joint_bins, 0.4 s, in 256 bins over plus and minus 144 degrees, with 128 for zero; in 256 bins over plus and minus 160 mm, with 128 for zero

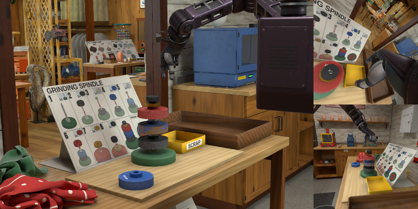R joints 128 40 -129 110 76 -76 106, 526 -201 1150, 0 1 -100, 78 -62 0, 39, tips 13 4 105, 13 75 105, 5 37 63, -8 34 56, -18 33 50. Torso joints 754. Base. Camera -282 1151 1325, 53 -83 -17, -85 -53 -2

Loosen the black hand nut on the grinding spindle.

128 124 127 126 131 127 133 122 128 128 128 128 128 128 128 128 128 128 128 128 128 128 128 128 128 128 128
